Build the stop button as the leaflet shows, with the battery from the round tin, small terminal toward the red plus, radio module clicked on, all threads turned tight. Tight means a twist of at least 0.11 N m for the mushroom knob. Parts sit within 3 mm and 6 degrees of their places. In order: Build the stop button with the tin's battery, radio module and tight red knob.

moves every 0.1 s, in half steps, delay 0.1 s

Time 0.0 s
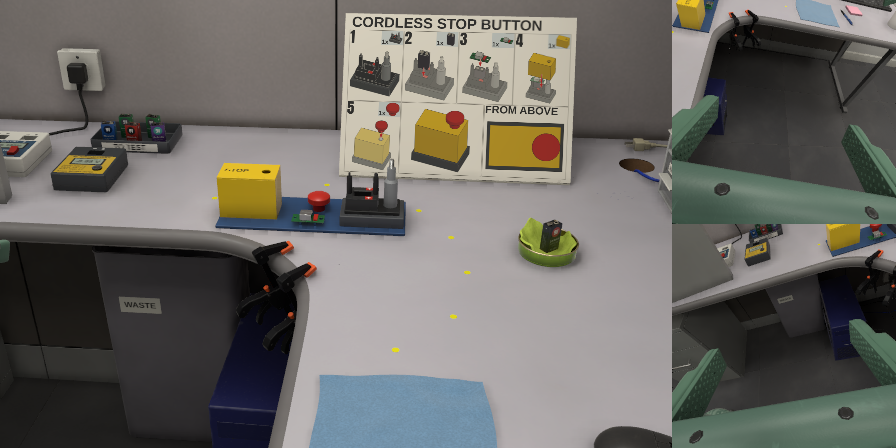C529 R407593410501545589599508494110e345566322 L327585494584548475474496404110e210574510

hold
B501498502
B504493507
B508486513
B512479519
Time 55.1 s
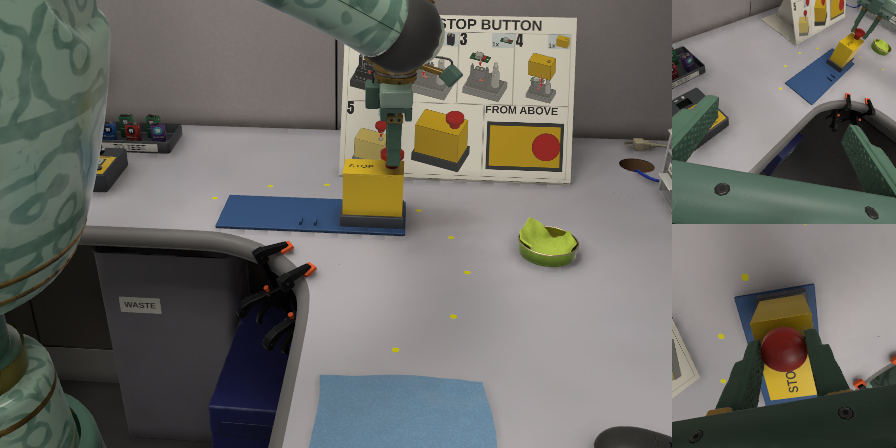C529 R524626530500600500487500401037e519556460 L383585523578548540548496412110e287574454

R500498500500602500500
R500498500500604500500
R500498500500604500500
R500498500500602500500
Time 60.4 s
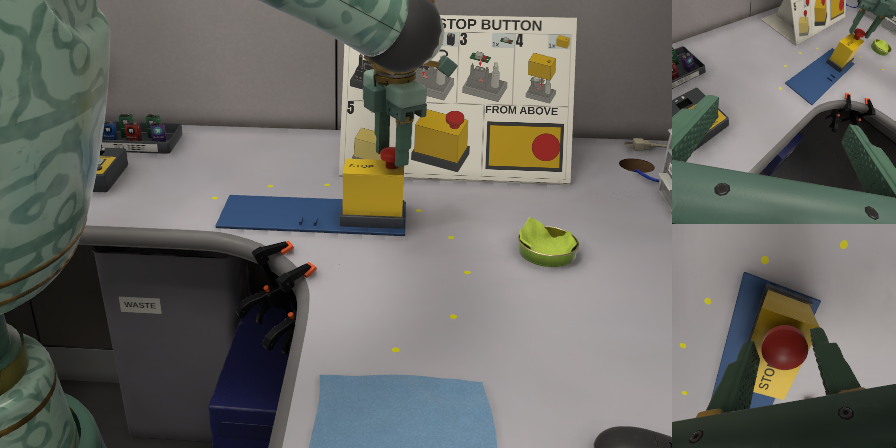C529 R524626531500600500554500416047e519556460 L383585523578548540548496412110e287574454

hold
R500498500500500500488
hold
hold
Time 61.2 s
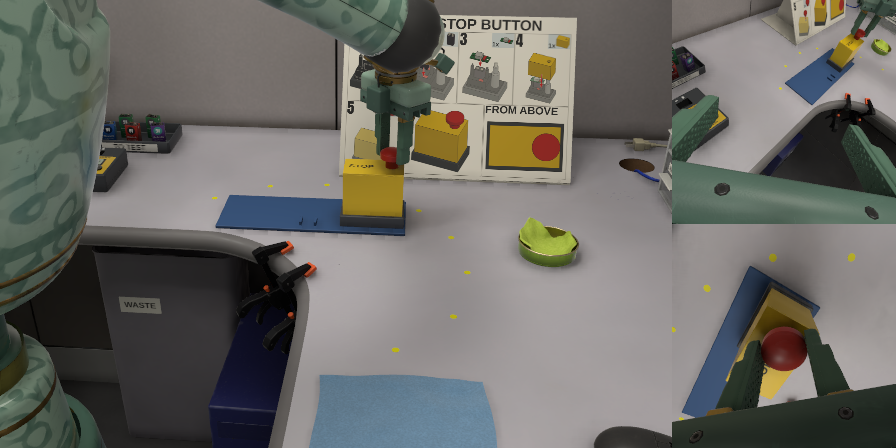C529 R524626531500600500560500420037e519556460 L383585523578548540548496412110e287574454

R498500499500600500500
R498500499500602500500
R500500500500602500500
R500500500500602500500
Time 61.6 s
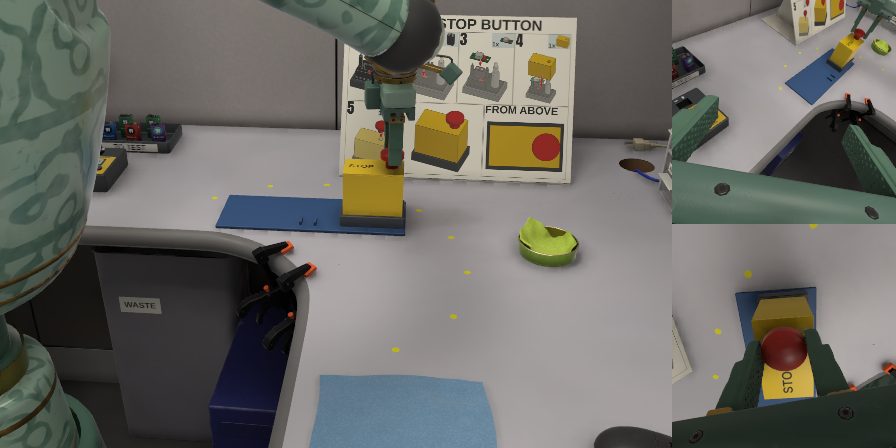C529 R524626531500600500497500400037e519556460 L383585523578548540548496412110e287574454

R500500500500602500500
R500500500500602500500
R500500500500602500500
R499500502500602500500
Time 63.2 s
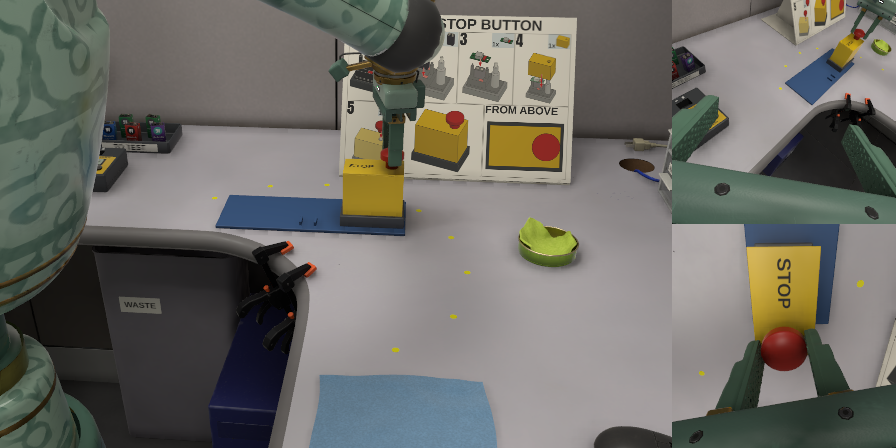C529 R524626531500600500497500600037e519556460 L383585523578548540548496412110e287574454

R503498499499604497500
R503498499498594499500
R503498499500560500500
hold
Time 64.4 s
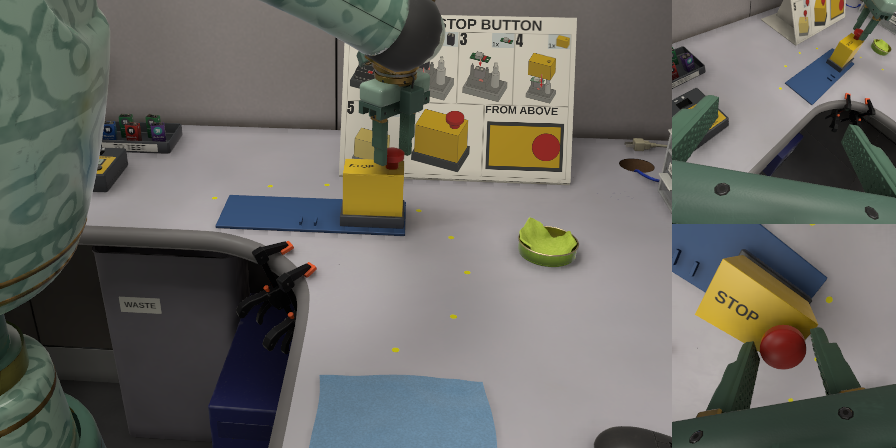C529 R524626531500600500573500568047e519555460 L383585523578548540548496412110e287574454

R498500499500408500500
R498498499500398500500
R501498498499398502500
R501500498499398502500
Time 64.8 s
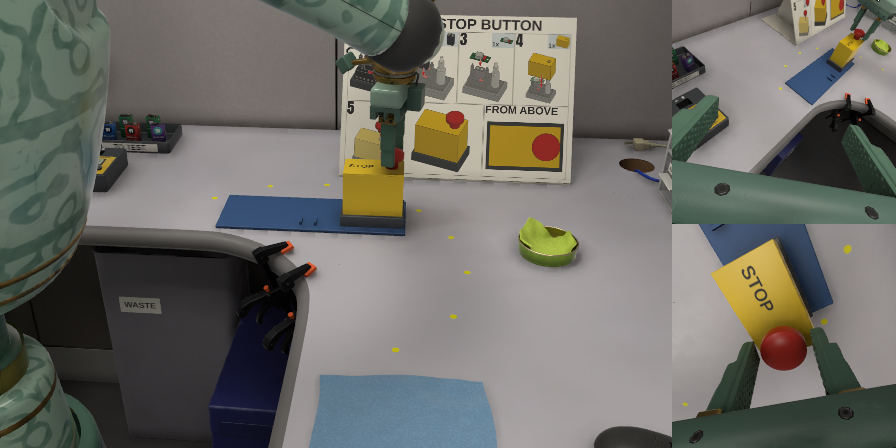C529 R524626531500600500531500595047e519555460 L383585523578548540548496412110e287574454

R500500500500398500500
R500500500500398500500
R500498500500398500500
R500498500500396500500
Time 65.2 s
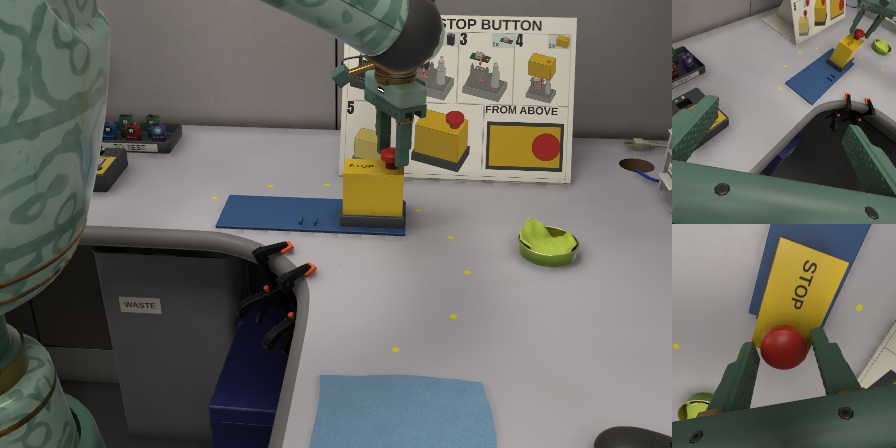C529 R524626531500600500448500585047e519555460 L383585523578548540548496412110e287574454

R501500498500398500500
R499500497500398500500
R498498499500398500500
R500498500500398500500
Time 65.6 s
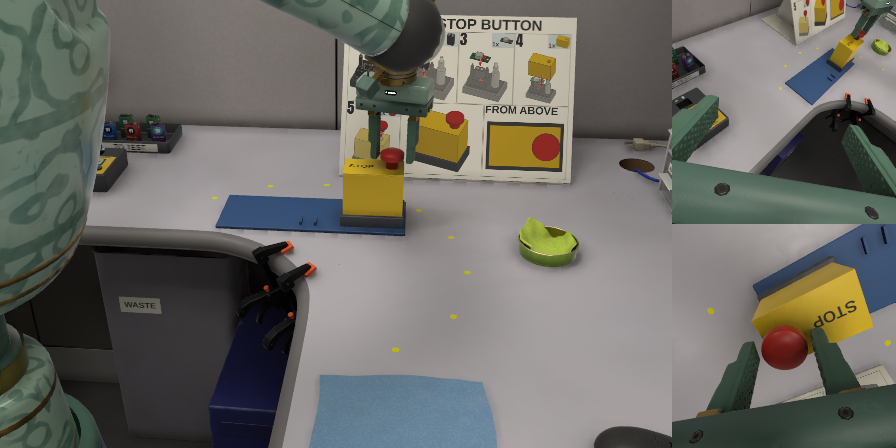C529 R524626531500600500403500524047e519555460 L383585523578548540548496412110e287574454

R500500500499398502500
R500500500500398500500
R500500500500398500500
R501498498500398500500
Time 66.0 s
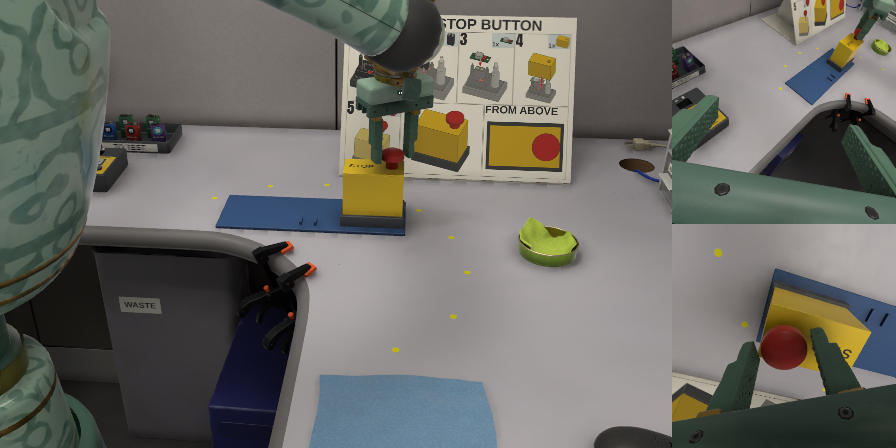C529 R524626531500600500413500450047e519556460 L383585523578548540548496412110e287574454

R500498500500398500500
R500500500500396500500
R500500500500398500500
R500498500500398500500
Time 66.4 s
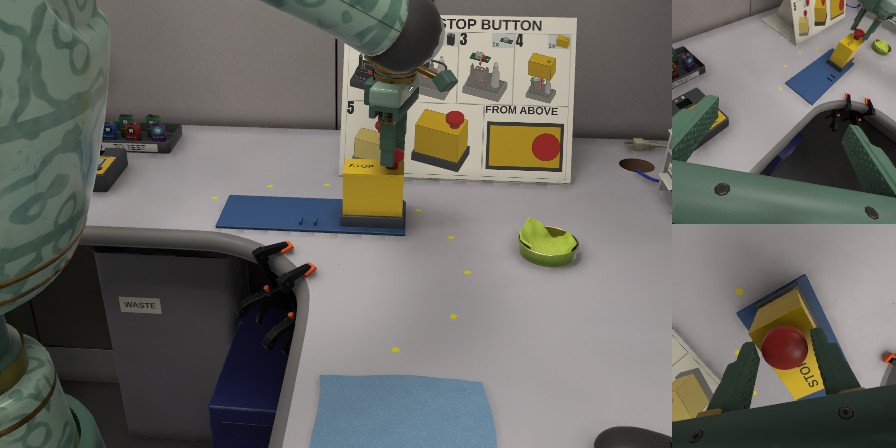C529 R524626531500600500464500407047e519556460 L383585523578548540548496412110e287574454

R500498500500398500500
R499500497500398500500
R499500497502420501500
R500498500502462501500
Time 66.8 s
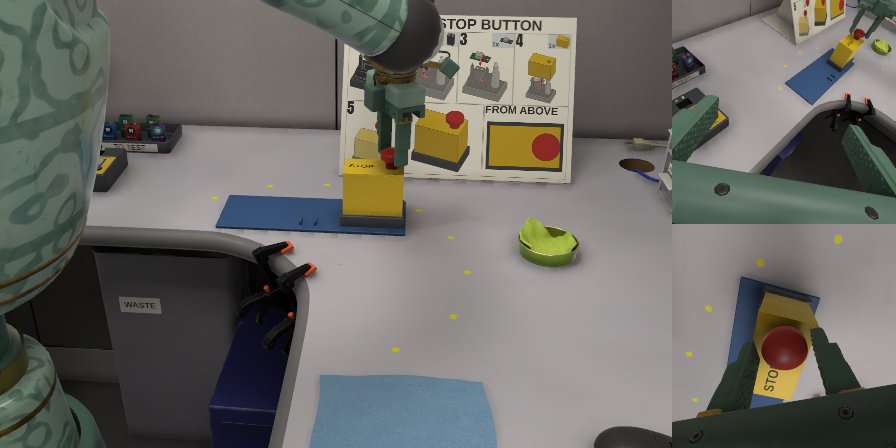C529 R524626531500600500548500412047e519556460 L383585523578548540548496412110e287574454

R500498500500490500500
R500500500
R500500500500502500488
hold
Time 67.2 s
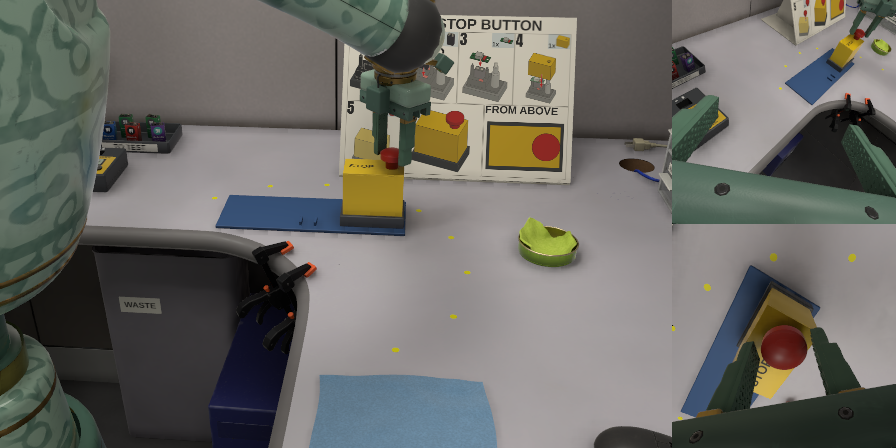C529 R524626531500600500562500422047e519556460 L383585523578548540548496412110e287574454

hold
hold
R500500500500508500500
R500502500500522500500
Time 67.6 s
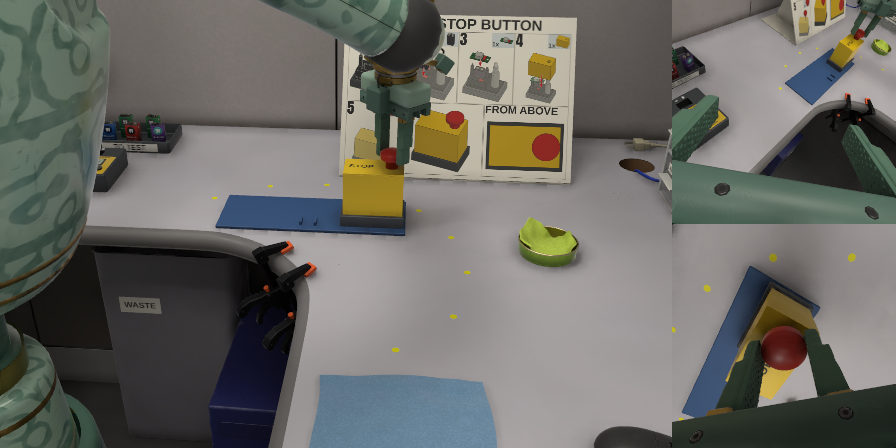C529 R524626531500600500561500421037e519556460 L383585523578548540548496412110e287574454

R500502500500550500500
R500502500500582500500
R500502500500602500500
R500502500500608500500
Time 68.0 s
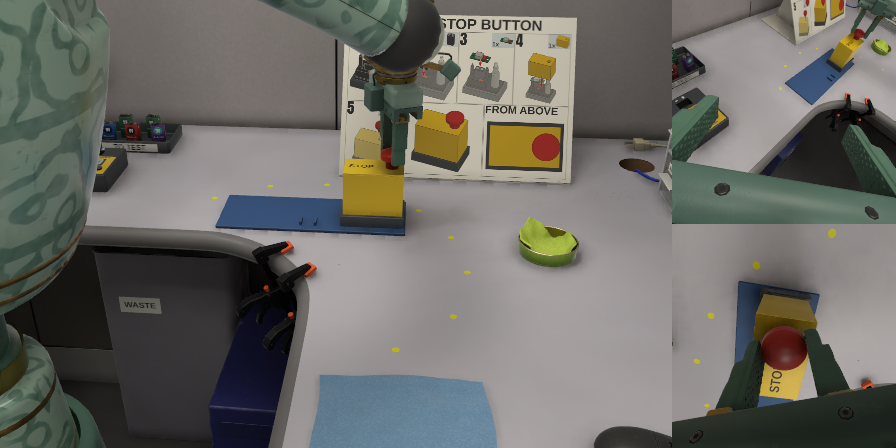C529 R524626531500600500520500402037e519556460 L383585523578548540548496412110e287574454

R500502500500610500500
R500502500500610500500
R500502500500610500500
R500502500500610500500
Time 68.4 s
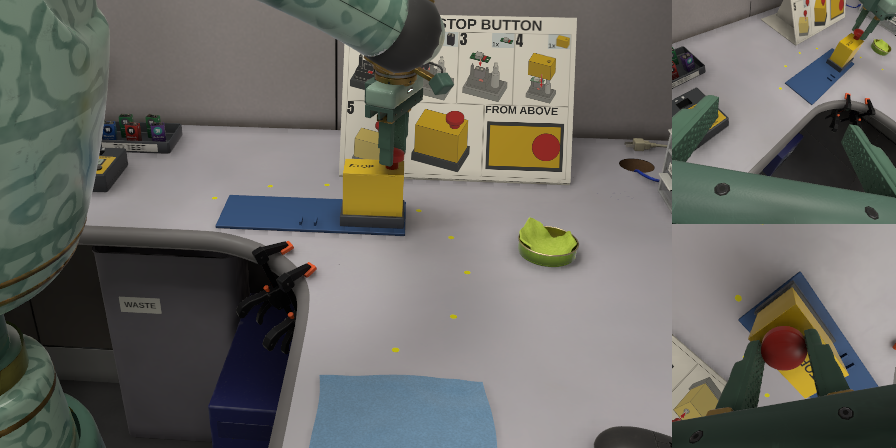C529 R524626531500600500442500418037e519556460 L383585523578548540548496412110e287574454

R500502500500608500500
R500502500500608500500
R500502500500610500500
R500502500500610500500
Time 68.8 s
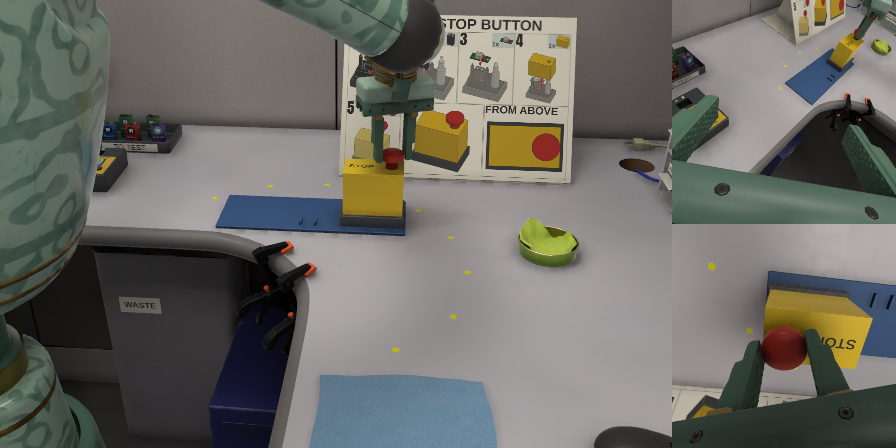C529 R524626530500600500401500486037e519556460 L383585523578548540548496412110e287574454

R500502500498610499500
R500502500498610499500
R500502500500610500500
R500502500501610498500
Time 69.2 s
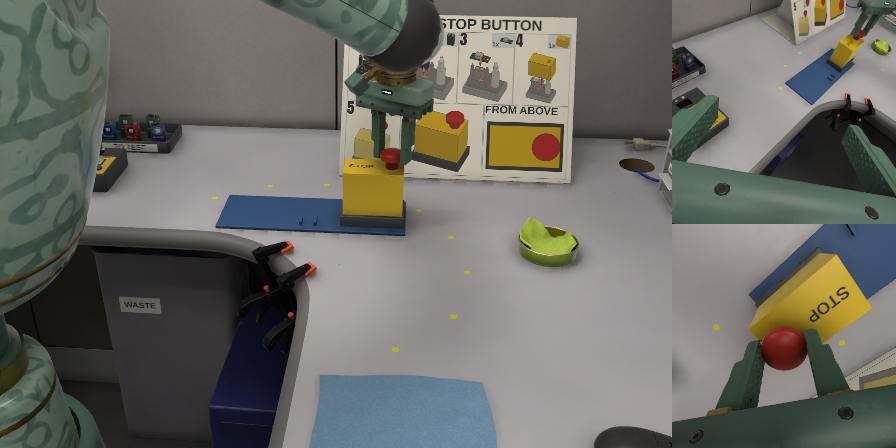C529 R524626530500600499416500554037e519556460 L383585523578548540548496412110e287574454

R500502500501608498500
R500502500500608500500
R500500500500610500500
R500500500500610500500
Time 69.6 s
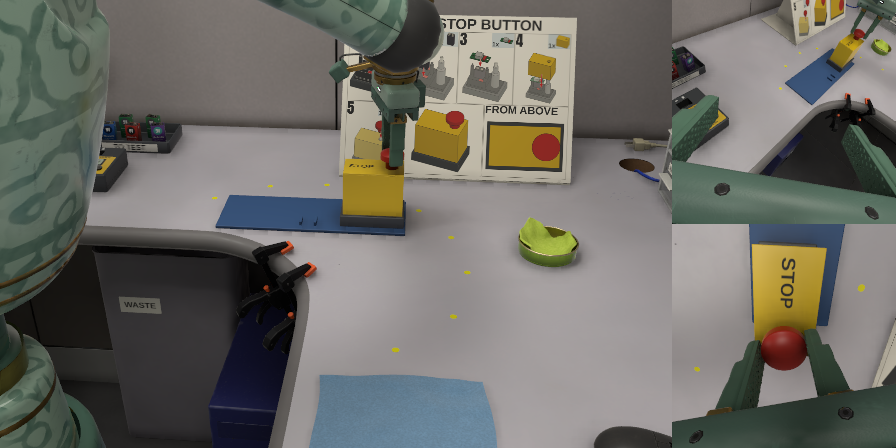C529 R524626531500600500492500600037e519556460 L383585523578548540548496412110e287574454

R501500498500608500500
R501500498501608498500
R501500498501584498496
R500500500500542500500
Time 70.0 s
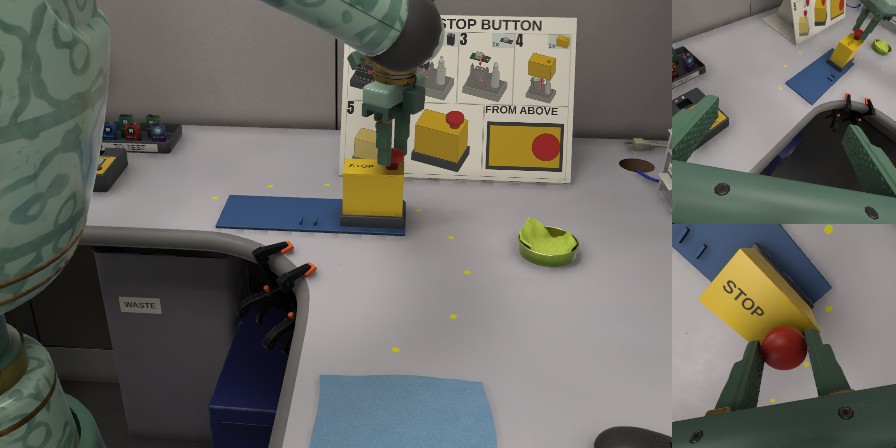C529 R524626531500600500565500576038e519556460 L383585523578548540548496412110e287574454

hold
R500500500
R500500500500502500508
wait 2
R500500500500500500519
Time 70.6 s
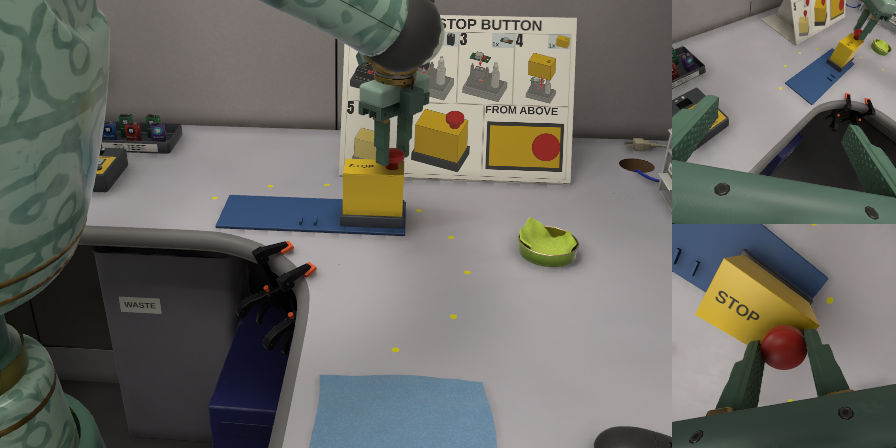C529 R524626531500600500573500569037e519556460 L383585523578548540548496412110e287574454

hold
hold
hold
R500488500500496500500
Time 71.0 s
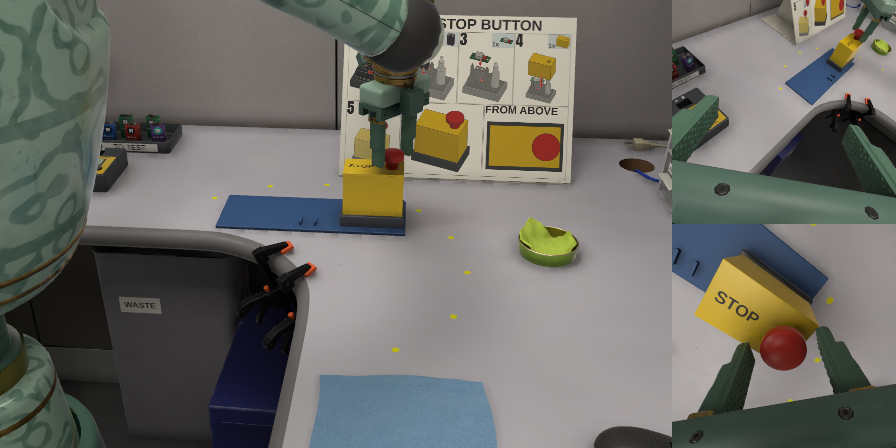C529 R524626531500600500573500569056e519556460 L383585523578548540548496412110e287574454

R500466500500488500500
R498454495503482499514
R494454489504478495500
R490458483506474492500
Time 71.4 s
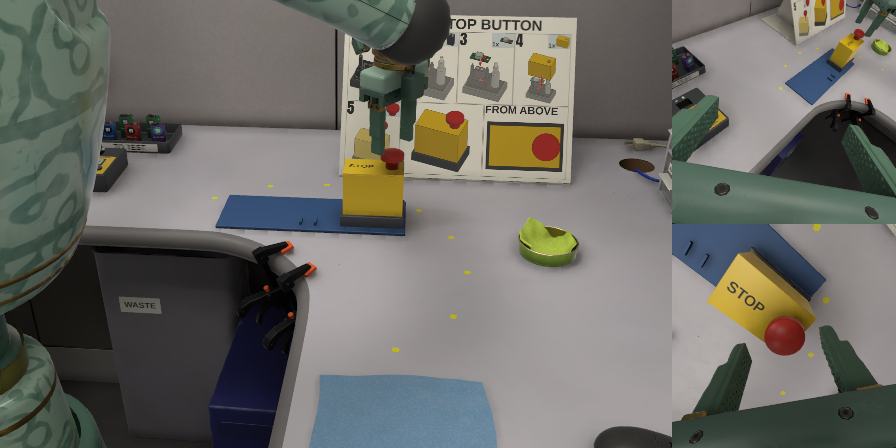C529 R524619530501600501565498576069e521553459 L383585523578548540548496412110e287574454

R487462479509472491500
R485464476511472490500
R485464474511472490500
R485464474511472490500
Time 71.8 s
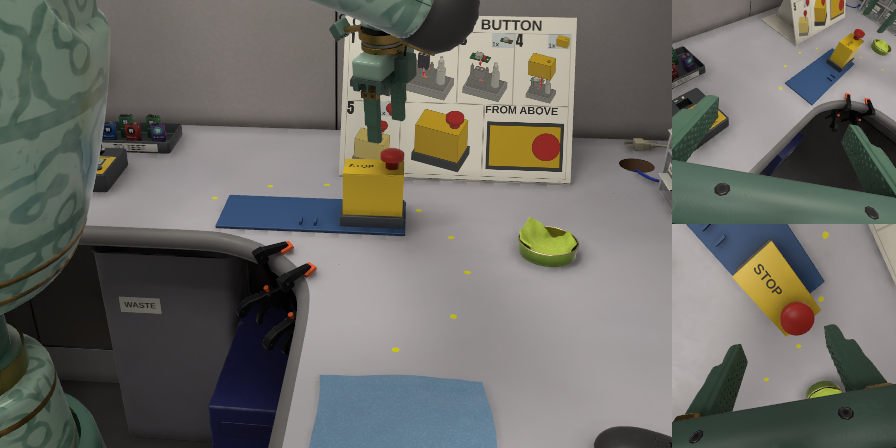C529 R521611525508599509548488587070e527547451 L383585523578548540548496412110e287574454

R485466476509472489500
R486468478509476491500
R488474484507480494500
R491484490504488495500
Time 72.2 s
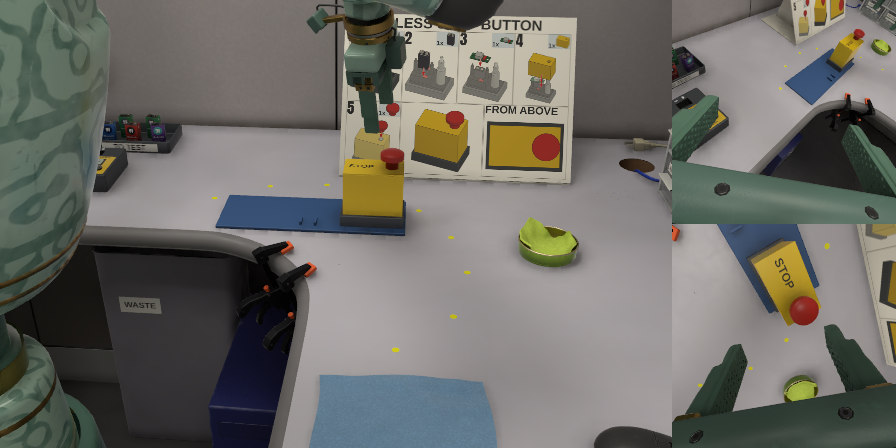C529 R518605521513598518531479593070e532539443 L383585523578548540548496412110e287574454

R496494494501494498500
R501498498
hold
hold
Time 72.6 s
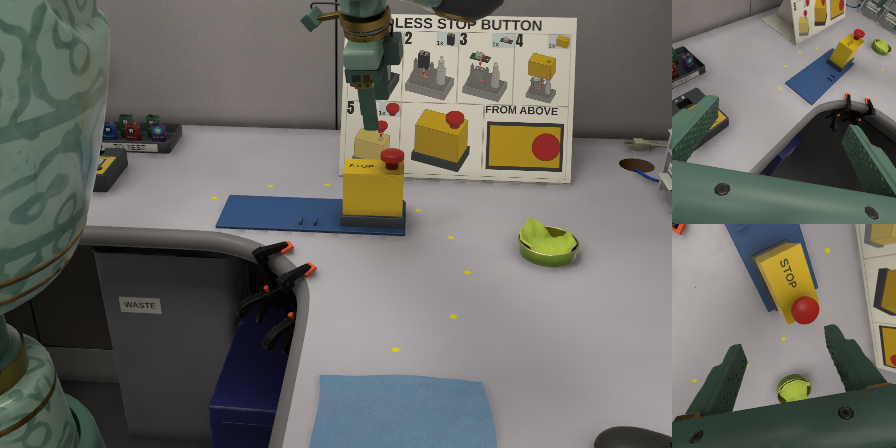C529 R517603519514597520524477594070e533537441 L383585523578548540548496412110e287574454

hold
hold
hold
hold
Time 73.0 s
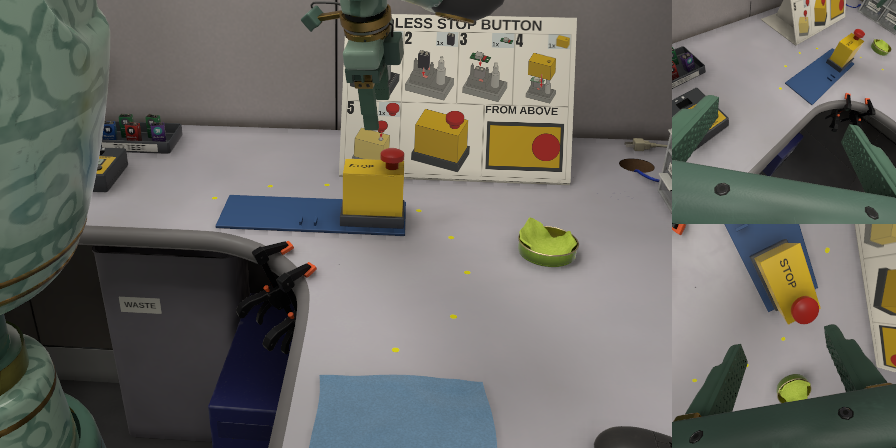C529 R517603520514597520524477594070e533537441 L383585523578548540548496412110e287574454

hold
hold
hold
hold
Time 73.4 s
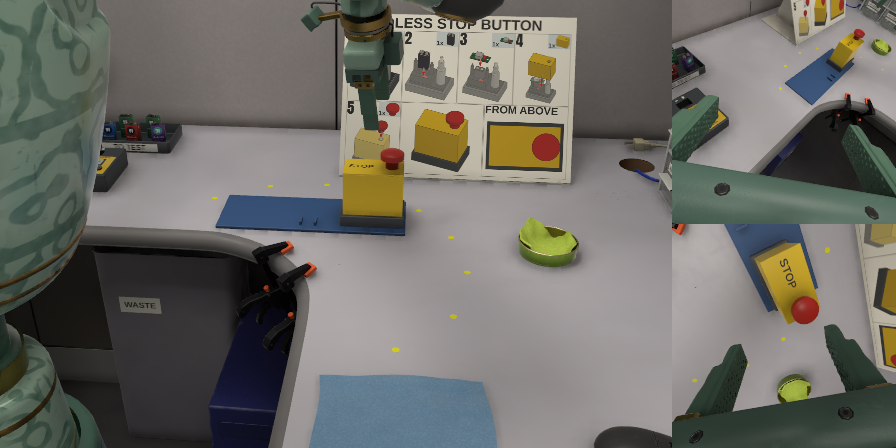C529 R517603520514597520524477594070e533537441 L383585523578548540548496412110e287574454

done
